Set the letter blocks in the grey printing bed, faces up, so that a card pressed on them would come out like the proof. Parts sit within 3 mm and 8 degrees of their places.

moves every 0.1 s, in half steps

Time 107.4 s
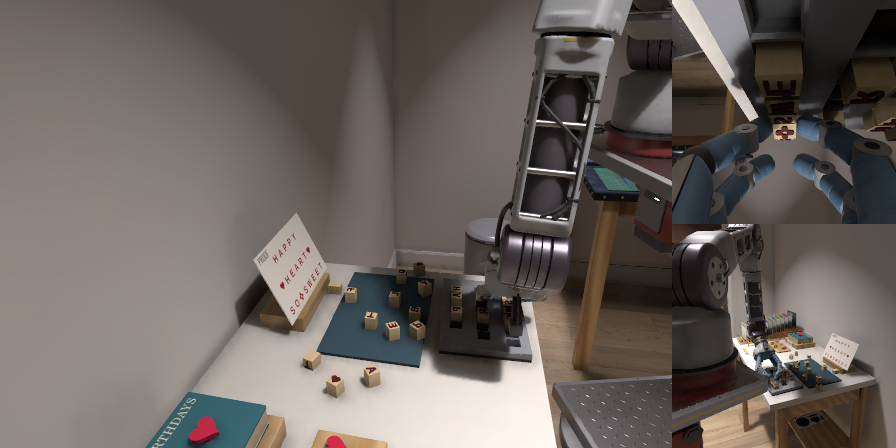C524 R568612427520563575403500526016t518485647i518517647m482515647r482484646e575482398

R500494500i500495500
R500484500t500503499i500496499m500497499r500503499
R500472500t500506497i500491497m500493497r500507497
R500460500t500509496i500488495m500490496r500509496
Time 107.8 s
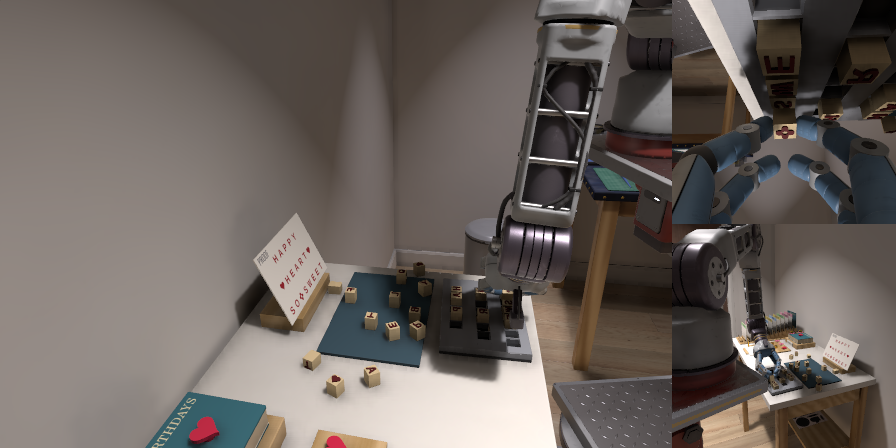C524 R568608427520563575403500526014t518486647i518516647m482509645r482490645e575479399

R500454502494500502500m500492496
R502472508474500507500i500488495r500505498
R503496516452498512500m500496498
R503510518438498514500
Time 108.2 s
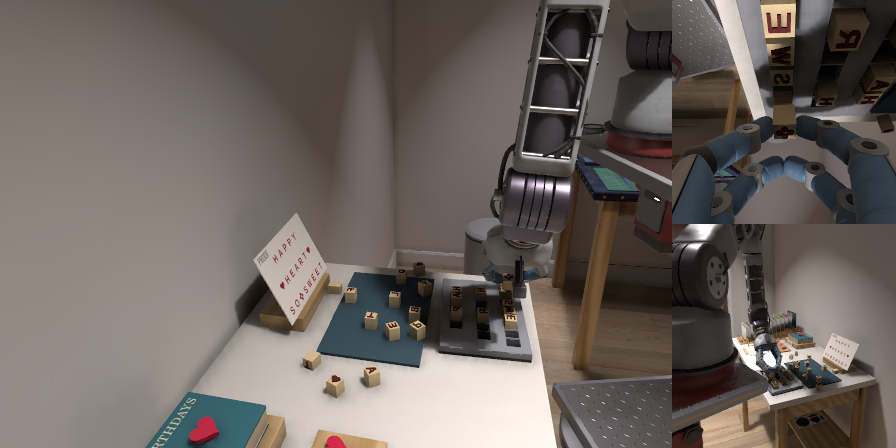C524 R568605429515579560403500525013t518486646i518516646m482506643r482493644e577466405

R505512516438498514500
R504508510460500509500
R502504502484500505500
hold
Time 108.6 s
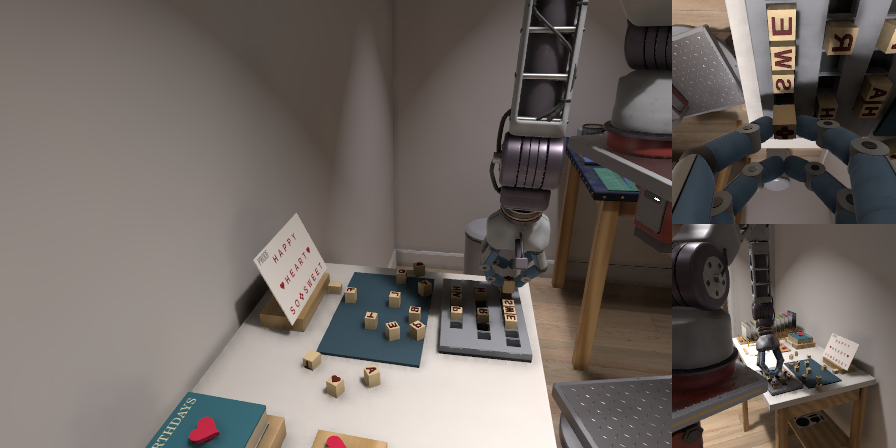C524 R569607430510591540403500524013t518486646i518516646m482506643r482493644e577456415

hold
R500508500502502500500
R502518500504502502500
R502526500
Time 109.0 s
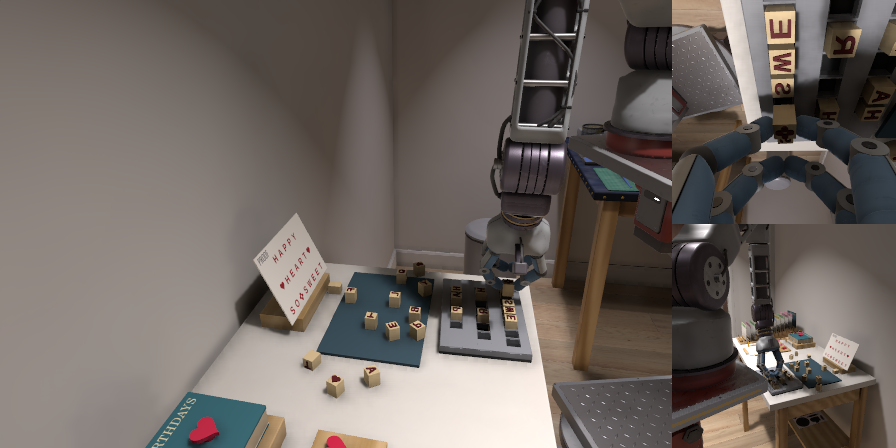C524 R569609430510591541403499525013t518486646i518516646m482506643r482493644e576458414

R502526500
R498524500502500500500
R500520500
R500516500
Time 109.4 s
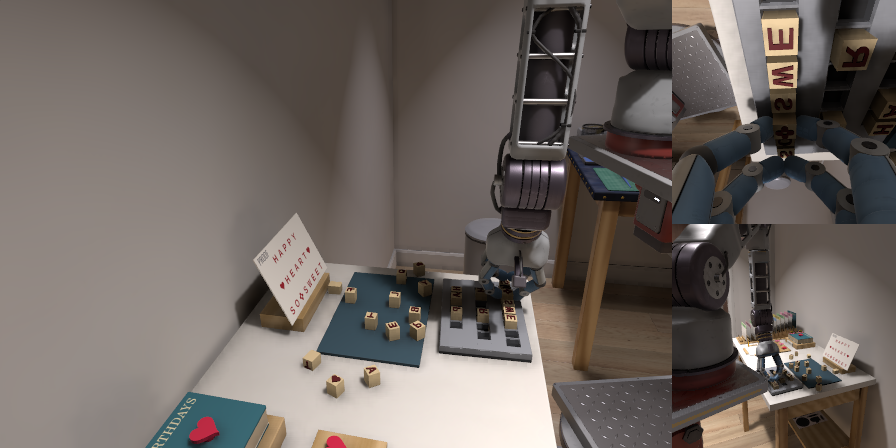C524 R569613430510590542403499525013t518486646i518516646m482506643r482493644e574463412

R500512500
R500508500
hold
hold
Rt500504499i500494498m500498499r500502499
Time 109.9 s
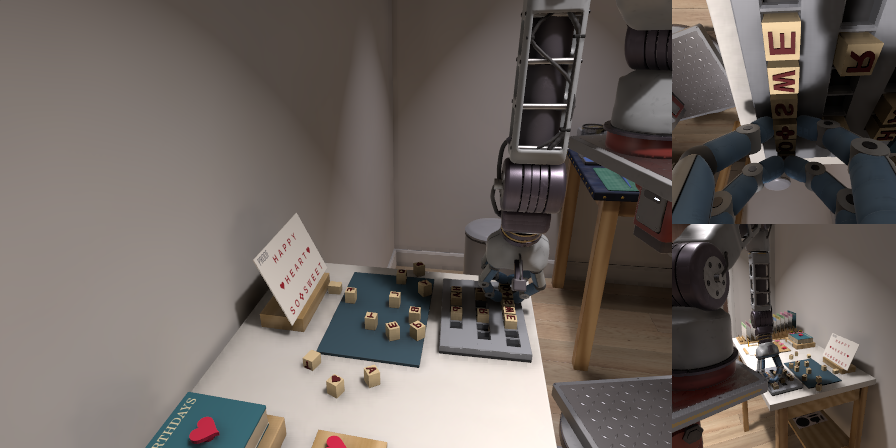C524 R569614430510590542403499525013t518487646i518516646m482506643r482493644e574464411

Rt500499500i500499500m500499500r500501500
Ri500501500m500501500r500499500
Rt500499500
R500500502t500499500i500501500m500501500r500499500
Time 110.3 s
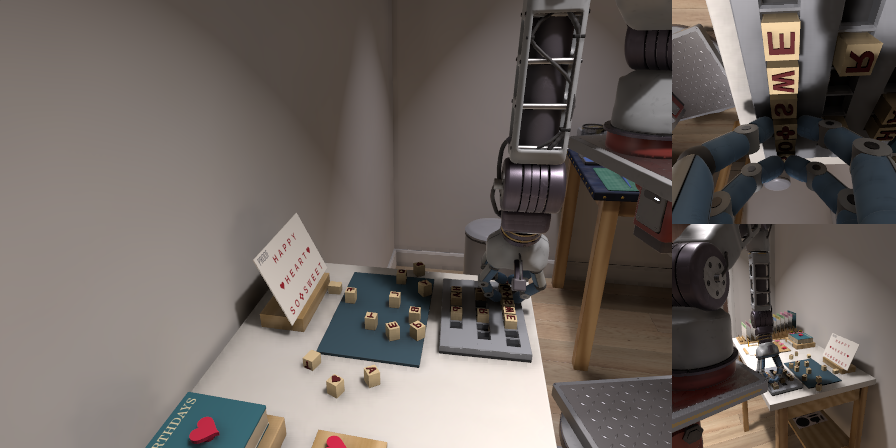C524 R569614430510590542403499525016t518486646i518517646m482507644r482492644e574464411

R500498502t500498500i500501500m500502500r500498500
R500490500t500495500i500504500m500504500r500496500
R500480500t500496500i500503500m500503500
R500472500t500498500i500502500m500506501r500494501
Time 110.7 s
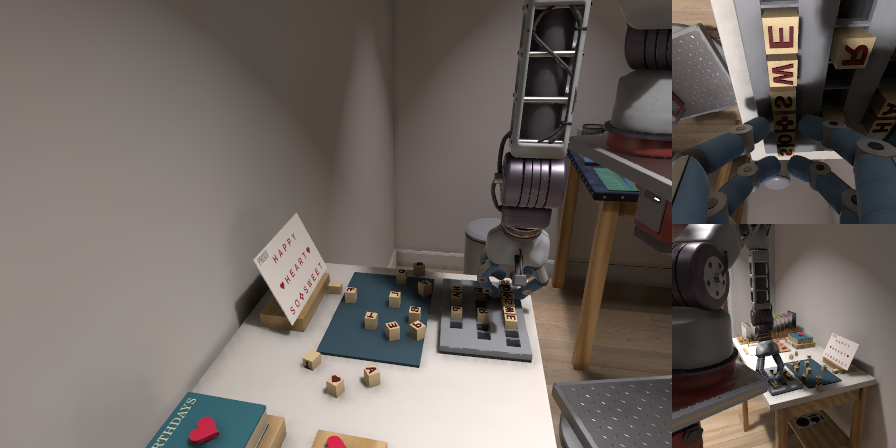C524 R569612430510590542403499525024t518481646i518521647m482511644r482489644e574462412

R498468500498498500500i500499500m500507502r500494502
R488466504496488502500m500507502r500494502
R472462509492476502500m500505502
R444448514484458505500r500497501
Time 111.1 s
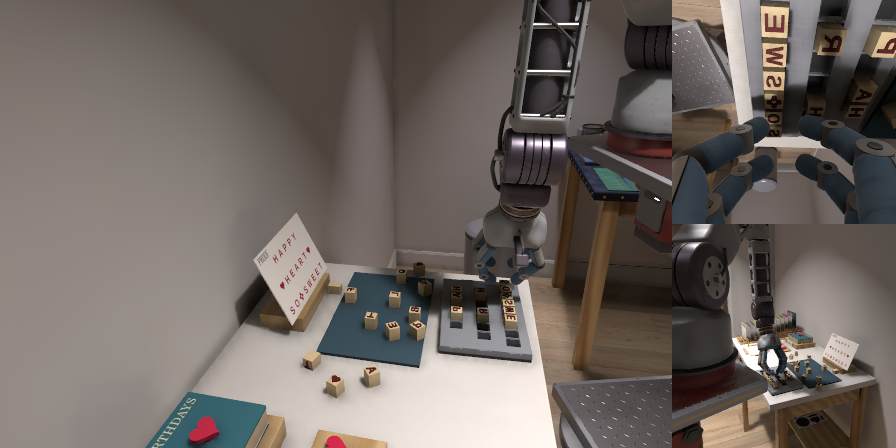C524 R565605431504592539401498514022t518481646i518519646m482518646r482482646e577455416

R420434515476442505500
R408436511474438503500
R406446505476440499500m500501500
R408458503478444499500
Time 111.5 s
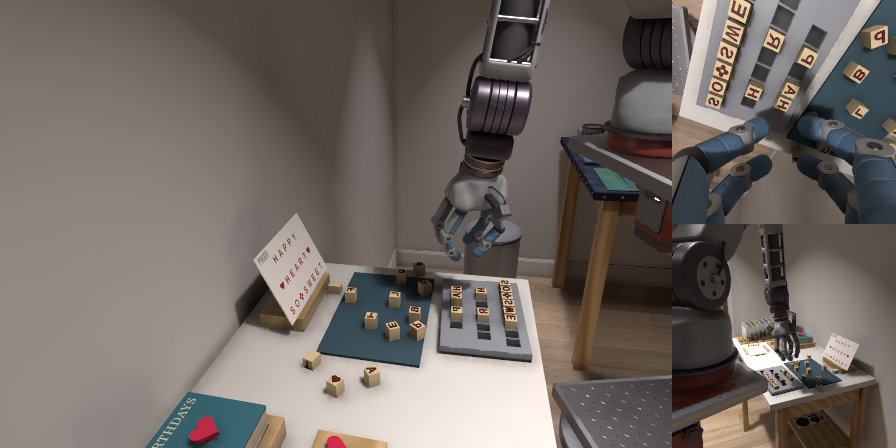C524 R546593433490597520404496473022t518481646i518519646m482519646r482481646e579443431

R420470501482452497500
R428482500486458496500
R432486498486460496500
R434488500486462494500
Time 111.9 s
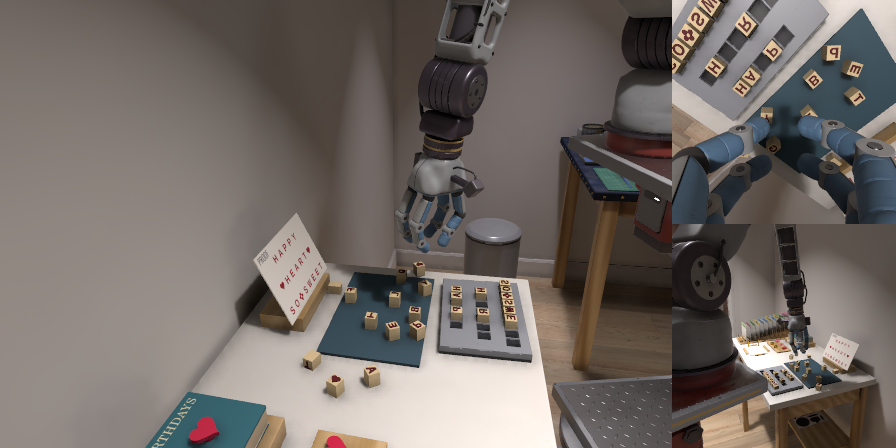C524 R532589432489599506416494446022t518481646i518519646m482519646r482481646e577441441

R432496502486462492500
R430506506488460492500
R428512510488458492500
R428512510486458490500
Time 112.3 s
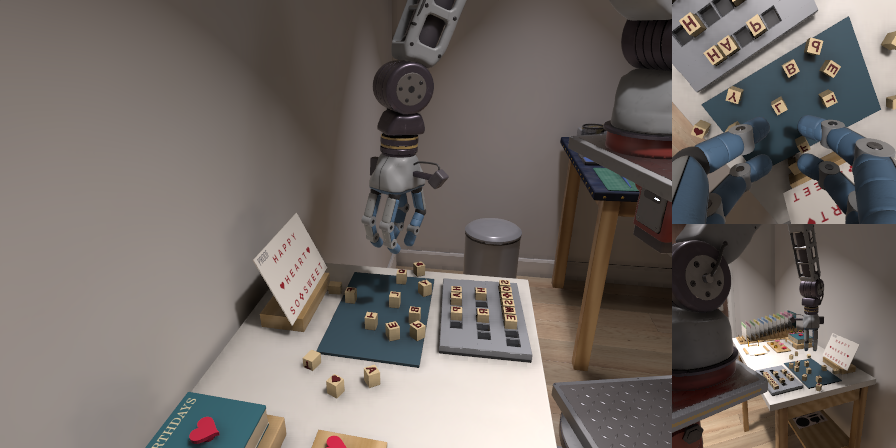C524 R518590433495600495433493426022t518481646i518519646m482519646r482481646e570445447

R421530525486448486500
R409552541483434481500
R414570559483426477500
R432572564485428476500
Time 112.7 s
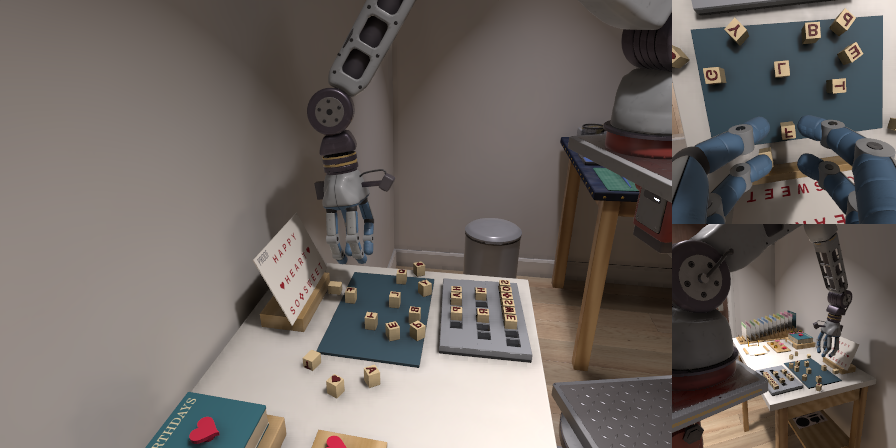C524 R501600442514598485470490405022t518481646i518519646m482519646r482481646e555463456

R458562557491440480500
R476546545496456486500
R489526526498474492500
R494510512
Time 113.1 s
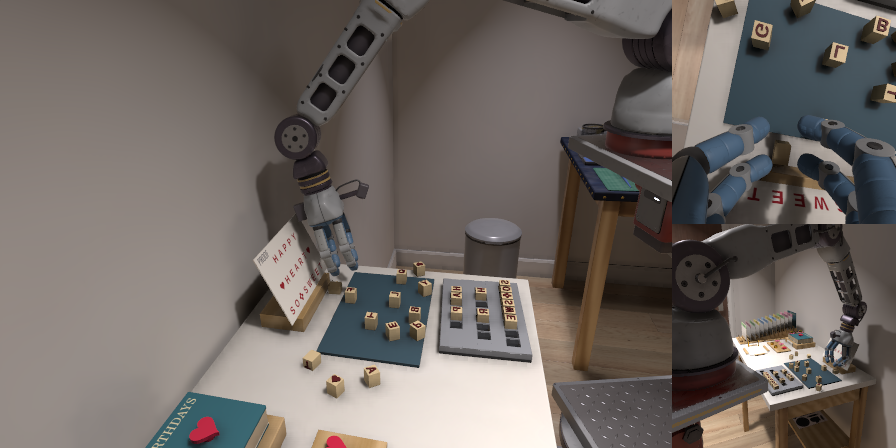C524 R497608450527595487496487401022t518481646i518519646m482519646r482481646e546481462

R498502502
hold
hold
R500508498500502498500
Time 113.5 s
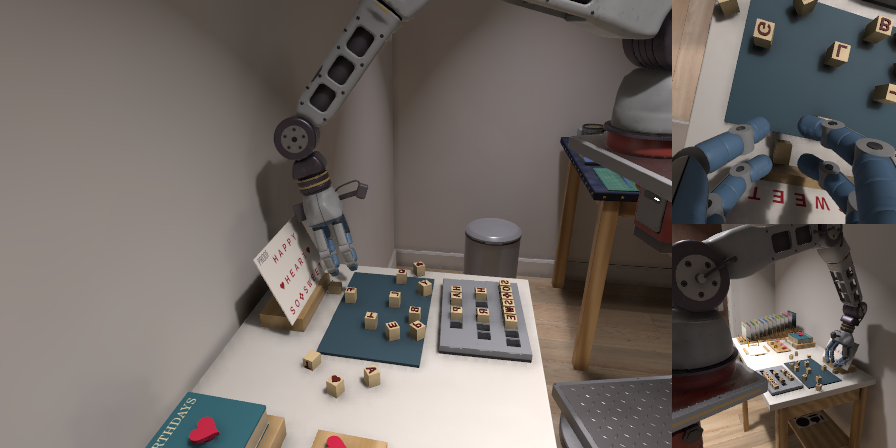C524 R497609450527595487496488401022t518481646i518519646m482519646r482481646e546481462

R498520496498506494500
R498530496496508494500
R498528498
R500526500
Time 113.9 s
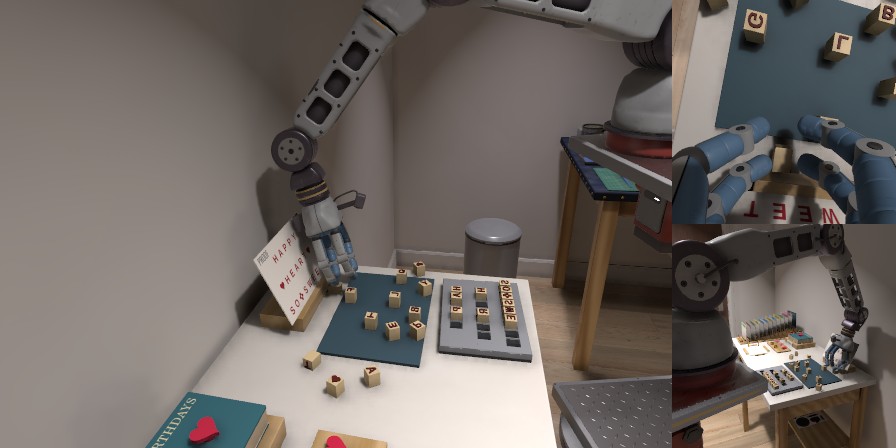C524 R497614449529594484492486401022t518481646i518519646m482519646r482481646e544487462

R500526500500500500500
R500524500
R500518500
R500510500
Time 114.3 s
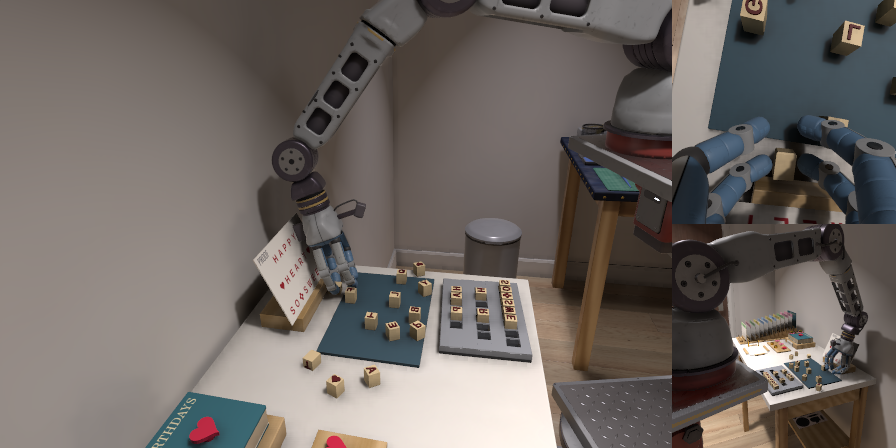C524 R497618449530594484492486401022t518481646i518519646m482519646r482481646e543490462

hold
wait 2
R500502498t500503500i500497500m500497500r500503500
Rt500504500i500495500m500495500r500504500
Rt500504500r500504500
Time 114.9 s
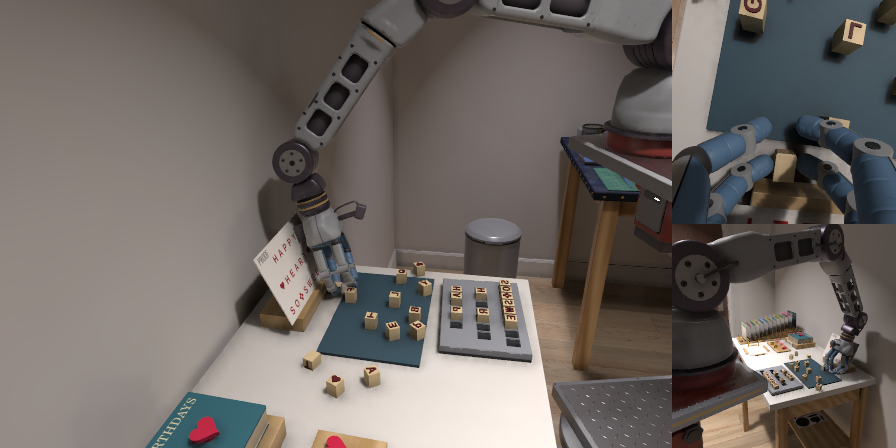C524 R497619449529594484492486401018t518483646i518517647m482517647r482483646e543491462

R500500500t500504500i500495500m500495500r500504500
Rt500501500i500497499m500496499r500503499
R500496500t500504498i500493497m500491496r500508497
R500484500t500506497i500490495m500487494r500513495
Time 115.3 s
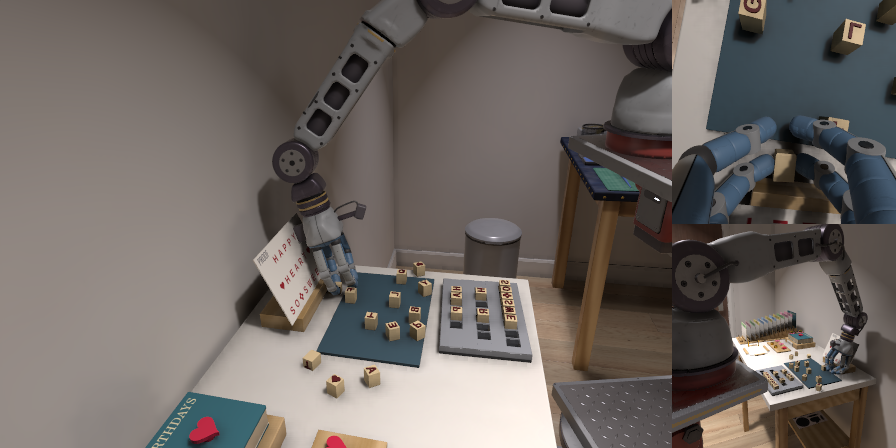C524 R497618449529594484492486401009t518487646i518512645m482515647r482484646e543491462

R500468500
R500452500i500495498
R500448498500498500500
R499460484502490504500
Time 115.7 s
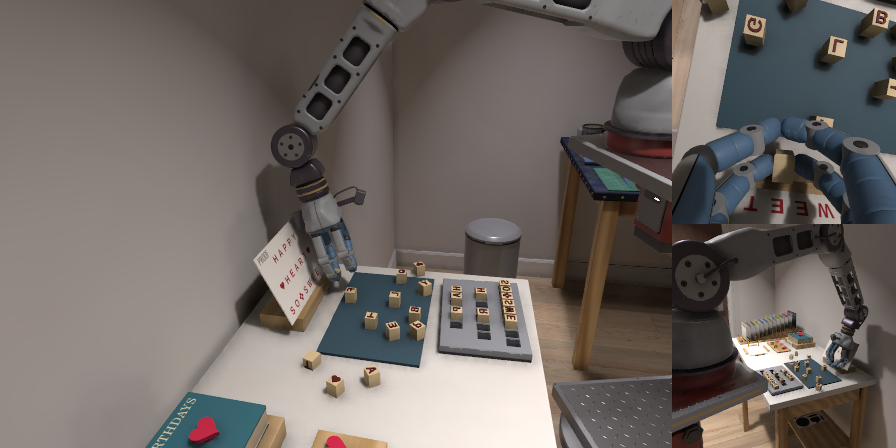C524 R497610449529594484492486401000t518491644i518505642m482514646r482484646e545484462

R499476464502478510500
R498482432503462520500t500498501i500502501m500493498r500508497
R499482406501448530500t500495502i500507503m500498500r500504499
R500490386499438536500t500497501i500504502m500495499r500506498
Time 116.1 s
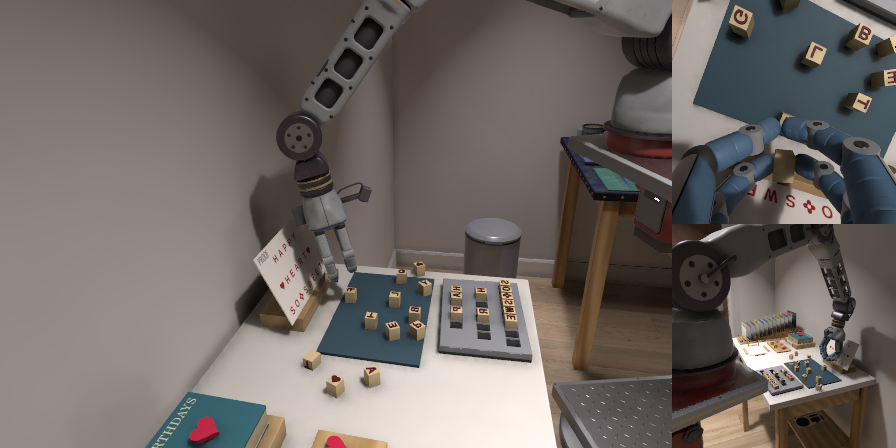C524 R496606437520598492518488402002t518489645i518507644m482515646r482484646e549477452

R502500384495434538500t500502499i500498499m500490496r500511496
R502510390489434534500t500505498i500494497m500488495r500512495
R503514404487442530500m500488495r500512495
R502518430489456522500
